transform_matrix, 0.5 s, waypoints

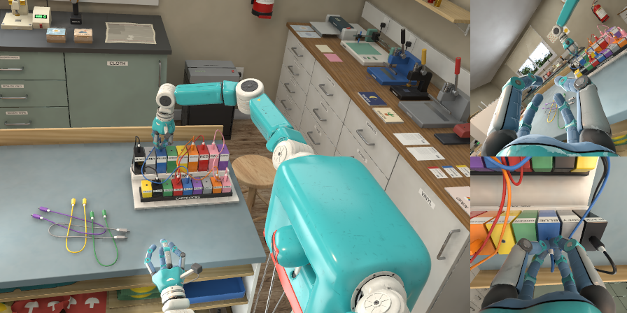R 355 -709 139, 5 -5 -100, 71 -70 7, 5, tips 0 -5 120, 8 0 122, 0 13 123, -9 0 122. L 417 -154 184, 9 -96 25, -100 -9 -1, 30, tips 0 22 123, 22 0 123, 0 -22 123, -21 0 124. Base. Camera 555 744 1123, -26 -78 -56, -96 24 12
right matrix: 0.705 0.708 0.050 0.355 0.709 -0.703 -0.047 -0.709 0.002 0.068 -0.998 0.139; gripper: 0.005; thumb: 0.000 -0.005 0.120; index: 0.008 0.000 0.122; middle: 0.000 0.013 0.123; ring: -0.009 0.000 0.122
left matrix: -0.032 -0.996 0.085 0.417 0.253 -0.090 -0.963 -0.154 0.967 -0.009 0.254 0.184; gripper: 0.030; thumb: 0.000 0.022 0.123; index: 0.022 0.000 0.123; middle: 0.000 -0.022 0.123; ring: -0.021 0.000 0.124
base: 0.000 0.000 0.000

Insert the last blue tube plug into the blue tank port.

right matrix: 0.705 0.708 0.052 0.355 0.709 -0.703 -0.048 -0.709 0.003 0.071 -0.998 0.140; gripper: 0.029; thumb: 0.000 -0.023 0.124; index: 0.022 0.000 0.123; middle: 0.000 0.021 0.122; ring: -0.022 0.000 0.123
left matrix: -0.031 -0.996 0.085 0.417 0.253 -0.090 -0.963 -0.153 0.967 -0.009 0.254 0.184; gripper: 0.031; thumb: 0.000 0.021 0.123; ring: -0.022 0.000 0.124
